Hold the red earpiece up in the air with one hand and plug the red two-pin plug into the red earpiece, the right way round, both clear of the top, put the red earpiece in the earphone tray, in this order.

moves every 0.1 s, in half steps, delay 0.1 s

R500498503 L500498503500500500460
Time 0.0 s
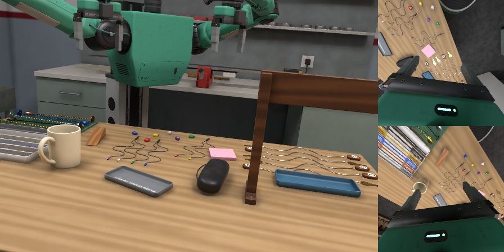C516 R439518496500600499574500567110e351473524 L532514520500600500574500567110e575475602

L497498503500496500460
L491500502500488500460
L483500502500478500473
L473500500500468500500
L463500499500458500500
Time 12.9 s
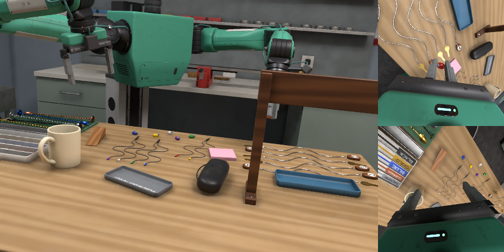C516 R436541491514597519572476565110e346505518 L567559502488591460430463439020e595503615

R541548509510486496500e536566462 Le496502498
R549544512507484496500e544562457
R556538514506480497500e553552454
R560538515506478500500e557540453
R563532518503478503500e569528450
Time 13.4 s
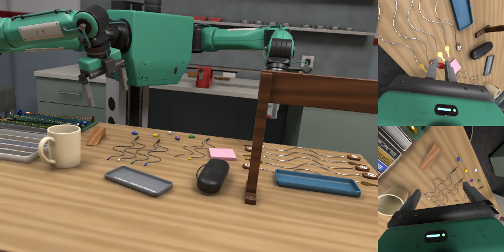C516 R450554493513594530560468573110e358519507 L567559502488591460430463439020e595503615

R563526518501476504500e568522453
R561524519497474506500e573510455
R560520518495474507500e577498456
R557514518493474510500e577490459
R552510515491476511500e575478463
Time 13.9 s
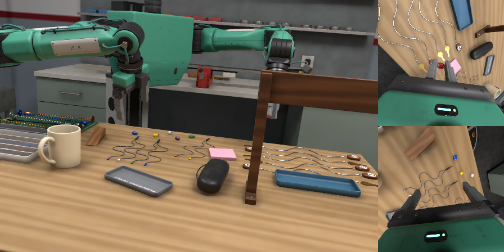C516 R467561497500595531543472586110e378520495 L568559502488591460430463439020e595503615

R548506510488476511500e573468468
R542500507485476514500e575462472 Le499504499
R534496504484478515500e573458476
R530494500484480515500e569450483 Le497502494
R524492494482482516500e564444487
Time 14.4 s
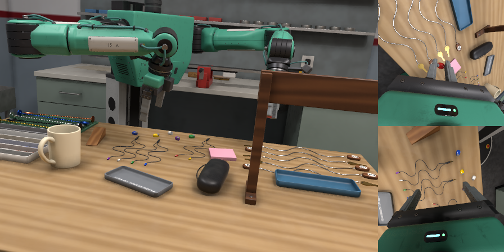C516 R479562498481597517525488596110e397509488 L568559502488591460430463439020e595503615

R519488491481484515500e558446492
R515484489481486515500e551448496
R509484486482488513500e547448500 Le497496497
R506482483482490513500e541448503
R504482483484492512500e537454504
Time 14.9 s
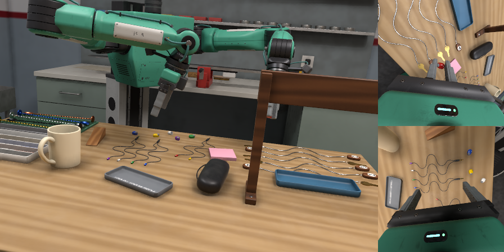C516 R483559494467594497512507599110e410494488 L568559502488591460430463439020e595502615

R502482485485492511500e532460506
R501482486487494509500e528464507
R499482487488496508500e525470507
R500484492490498507500e521476505
R500488494491498505500e517484504
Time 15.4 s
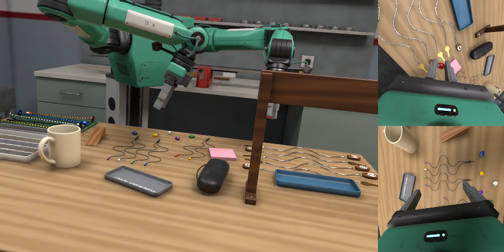C516 R483555490459590484506520598110e415486489 L568559502488591460430463439020e595502615

R500492497e514488503
Re507496502
hold
hold
hold
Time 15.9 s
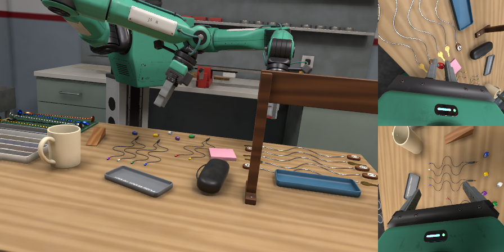C516 R483553489457588481504523597110e417483490 L568559502488591460430463439020e595502615

hold
R498498504
R498496504
R500496506
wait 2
R500498503499498501460
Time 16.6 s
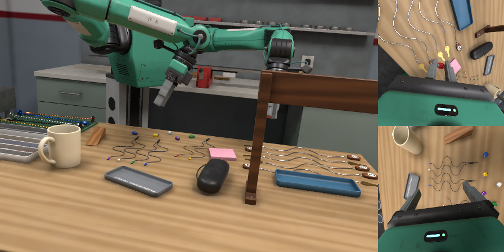C516 R483553489457588481504523597110e417483490 L568559502488591460430463439020e595502615

R501500501498494504460
R506502500500490508460
R510506499501482513460
R514508498499476517500
R514508498498472518500
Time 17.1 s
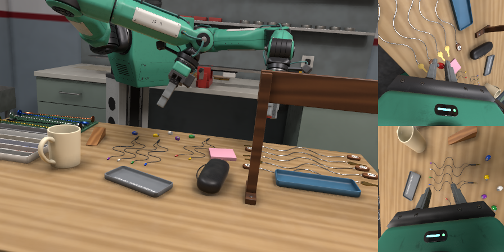C516 R484554489454586477495523597042e421483490 L568559502488591460430463439020e595502615

R514510498498472518500
R514510498499472520500
R516508496499472520500
R516510496498472518500
R516512496498472518500e545498507
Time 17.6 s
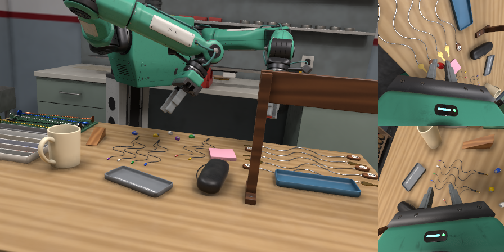C516 R489557487446575461462520590040e435483491 L568559502488591460430463439020e595502615

R516512496498474518500
R516512496498474518500
R516516496499472520500
R516516496499472520500
R517518498499472517500
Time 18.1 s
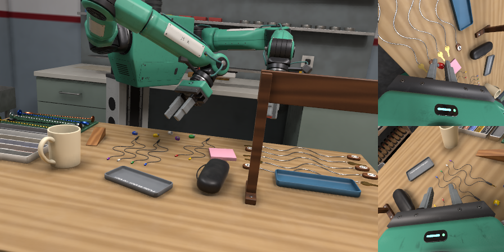C516 R493561486445565448440513579040e444484493 L568559502488591460430463439020e595502615

R517520498499472517500
R514518498499476517500
R511512498498482513500
R507508499500486508500
R506506500500490506500
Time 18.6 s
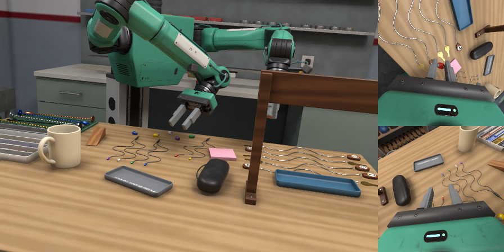C516 R498567484449555434421501562040e453486495 L568559502488591460430463439020e595502615

hold
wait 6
R499498501
hold
hold
R497510500500502500475
